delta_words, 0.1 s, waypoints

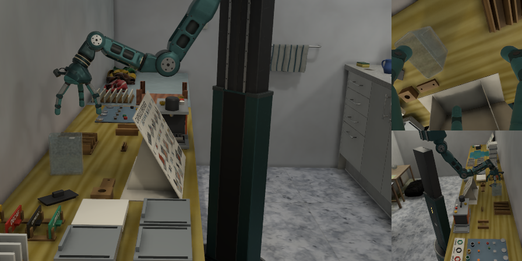R -402 403 1670, 1 100 0, 80 -1 60, 143, tips 0 -80 153, 69 40 152, -69 40 152. Base. Camera 620, 1 27 96, 100 -3 0

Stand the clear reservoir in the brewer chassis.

R left 30 down 21 near 26 ccw 2 open 1t500501500i499499500m500500500 B501500500
